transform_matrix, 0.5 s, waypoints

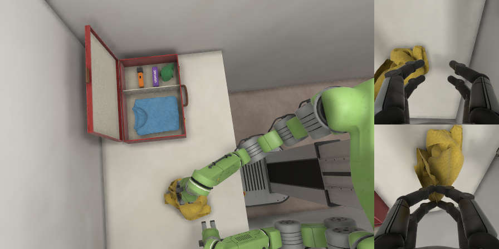R 552 11 193, 30 19 -94, -3 98 19, 0, tips 18 -9 145, 18 4 142, -18 8 144, -18 -7 144. L 459 193 160, 0 0 -100, 0 100 0, 49, tips 18 33 147, 18 -32 147, -18 -32 147, -18 33 147. Base. Camera 515 -77 1257, -2 -19 -98, -99 12 -1
right matrix: -0.954 -0.028 0.299 0.552 0.030 0.981 0.189 0.011 -0.299 0.190 -0.935 0.193; gripper: 0.000; thumb: 0.018 -0.009 0.145; index: 0.018 0.004 0.142; middle: -0.018 0.008 0.144; ring: -0.018 -0.007 0.144
left matrix: -1.000 -0.004 0.002 0.459 -0.004 1.000 -0.004 0.193 -0.002 -0.004 -1.000 0.160; gripper: 0.049; thumb: 0.018 0.033 0.147; index: 0.018 -0.032 0.147; middle: -0.018 -0.032 0.147; ring: -0.018 0.033 0.147
base: 0.000 0.000 0.000

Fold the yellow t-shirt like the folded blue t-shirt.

right matrix: -0.951 -0.029 0.309 0.554 0.030 0.982 0.186 0.012 -0.309 0.186 -0.933 0.202; thumb: 0.018 0.008 0.135; index: 0.018 -0.016 0.130; middle: -0.018 -0.016 0.130; ring: -0.018 0.019 0.130
left matrix: -1.000 -0.004 0.005 0.459 -0.004 1.000 -0.001 0.193 -0.005 -0.001 -1.000 0.160; ring: -0.018 0.032 0.147
base: 0.000 -0.001 -0.001
